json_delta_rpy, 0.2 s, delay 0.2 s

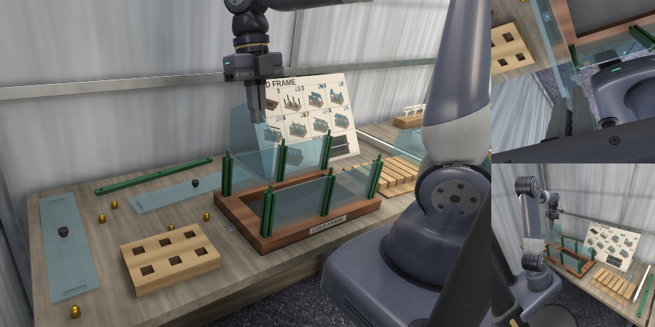R 363 203 284, -30 0 -95, 0 -100 0, 3. Base. Camera -154 569 504, 74 -49 -46, -53 -85 6

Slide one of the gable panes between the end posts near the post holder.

{"arm": {"position": {"x": 0.0, "y": 0.0, "z": -8.6}, "grip": 0.00}}
